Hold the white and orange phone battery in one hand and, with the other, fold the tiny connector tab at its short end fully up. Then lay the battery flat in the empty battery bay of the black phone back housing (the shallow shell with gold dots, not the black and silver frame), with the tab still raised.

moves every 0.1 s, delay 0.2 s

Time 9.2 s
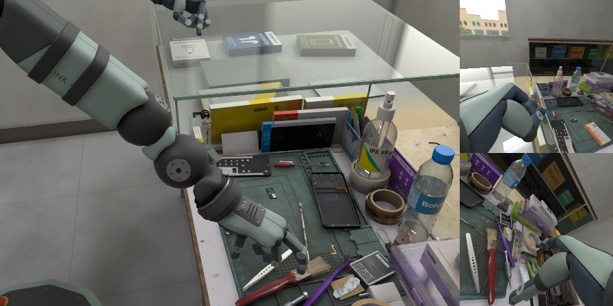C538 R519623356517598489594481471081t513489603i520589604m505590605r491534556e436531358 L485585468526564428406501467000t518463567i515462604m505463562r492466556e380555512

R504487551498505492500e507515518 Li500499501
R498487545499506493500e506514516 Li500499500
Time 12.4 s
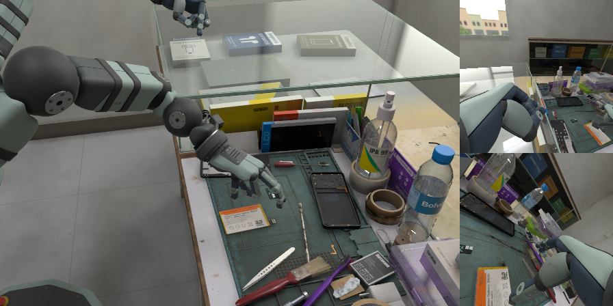C538 R514635391527595485583469453081t513489603i520589604m505590605r491534556e439564372 L485585468526564428406501467000t518463567i515460605m505463562r492466556e380568507

hold
hold
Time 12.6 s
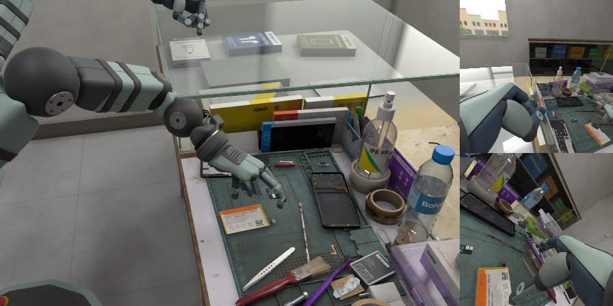C538 R514635391527595485583469453081t513489603i520589604m505590605r491534556e439564372 L485585468526564428406501467000t518463567i515460605m505463562r492466556e380568507

hold
R507501500
R517502501499500499500
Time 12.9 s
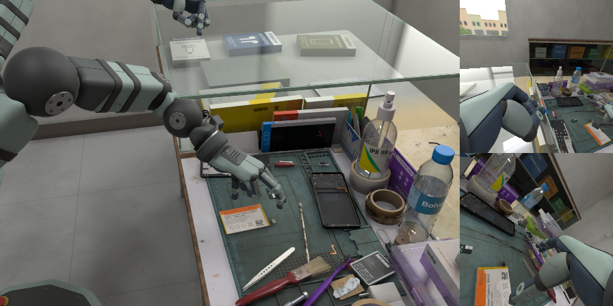C538 R514635391527595485583469453081t513489603i520589604m505590605r491534556e439564372 L485585468526564428406501467000t518463567i515460605m505463562r492466556e380568507

R528505502
R535508503499500499500
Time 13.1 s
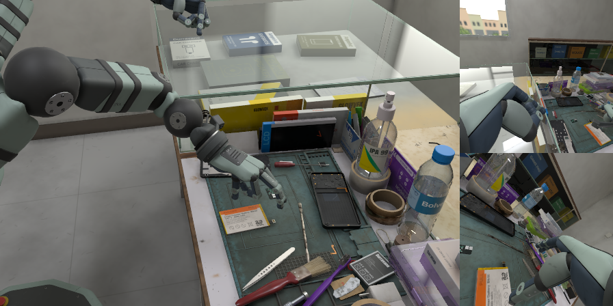C538 R517636391527595484583469453081t513489603i520589604m505590605r491534556e440567373 L485585468526564428406501467000t518463567i515460605m505463562r492466556e380568507

R535515502500500498500
R530521501500500498500
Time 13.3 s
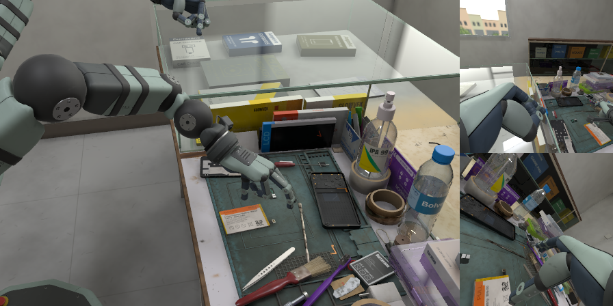C538 R523637392527595484582468453081t513489603i520589604m505590605r491534556e442573376 L485585468526564428406501467000t518463567i515460605m505463562r492466556e380568507

R518522500
R506519499
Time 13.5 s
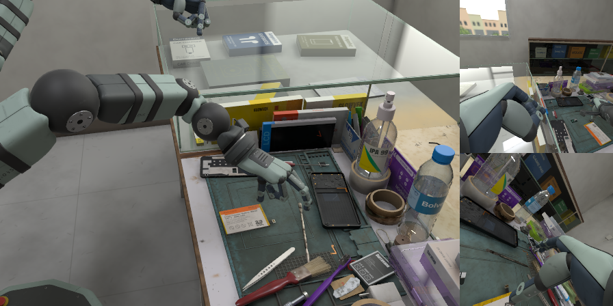C538 R530641393528594484582467453081t513489603i520589604m505590605r491534556e445581378 L485585468526564428406501467000t518463567i515460605m505463562r492466556e380568507

R497512498
R493507497500500499500
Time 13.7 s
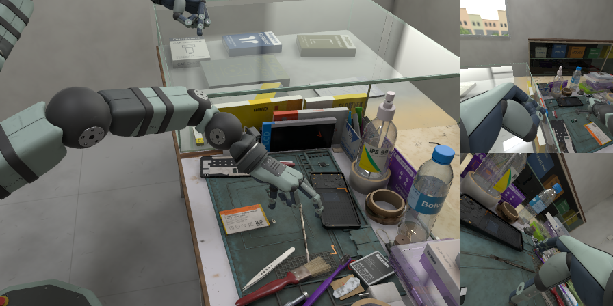C538 R533645393528594483582467453081t513489603i520589604m505590605r491534556e446585380 L485585468526564428406501467000t518463567i515460605m505463562r492466556e380568507

R492502497
R491501496
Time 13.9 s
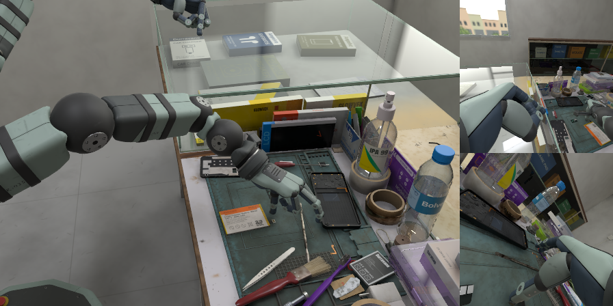C538 R533648393529594483582467453081t513489603i520589604m505590605r491534556e446585379 L485585468526564428406501467000t518463567i515460605m505463562r492466556e380568507

R487500495
R483500494
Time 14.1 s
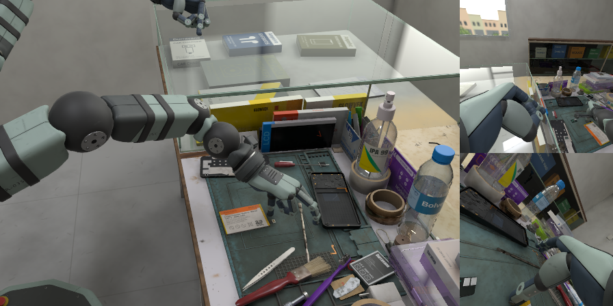C538 R531648392530594483582466453081t513490603i520589604m505590605r491534556e446583378 L485585468526564428406501467000t518463567i515460605m505463562r492466556e380568507

R481500494
R481500494t498498499
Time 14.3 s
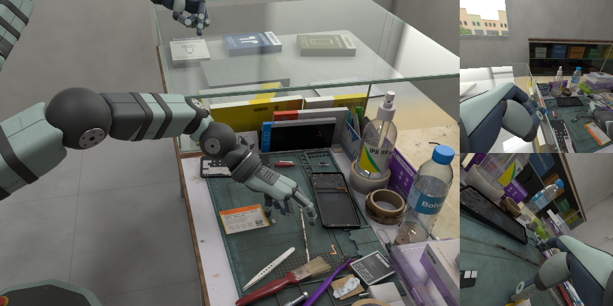C538 R529648392529594483582466453081t514491604i520589604m505590605r491534556e445580377 L485585468526564428406501467000t518463567i515460605m505463562r492466556e380568507

R484500495
R488500495t497497499
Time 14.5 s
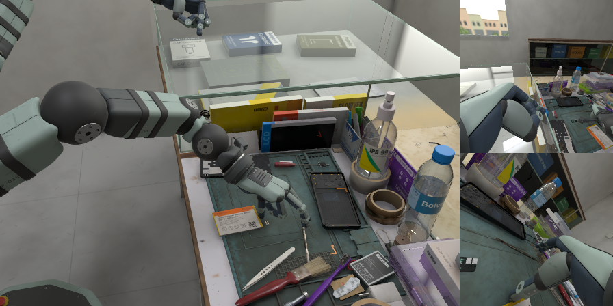C538 R525648391530594483582466453081t514491604i520589604m505590605r491534556e445577375 L485585468526564428406501467000t518463567i515460605m505463562r492466556e380568507

R492501497t497497499
R495500498t497497499
